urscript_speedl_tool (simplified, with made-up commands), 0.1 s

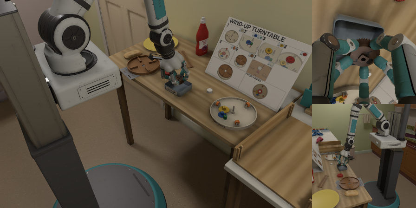R 53 710 1010, 26 94 22, 95 -28 9, 40, tips 0 -27 146, 27 -8 146, 15 21 145, -18 25 147, -27 -9 145. Camera 773, -4 65 76, 100 7 0

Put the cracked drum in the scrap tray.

speedl(in_tool([-0.006, -0.011, 0.067, 0.00, 0.00, 0.00]), a=5)
rq_move(215)
set_thumb([0.000, 0.000, 0.000])
set_index([0.000, 0.000, 0.000])
set_middle([0.000, 0.000, 0.000])
set_ring([0.000, 0.000, 0.000])
set_little([0.000, 0.000, 0.000])
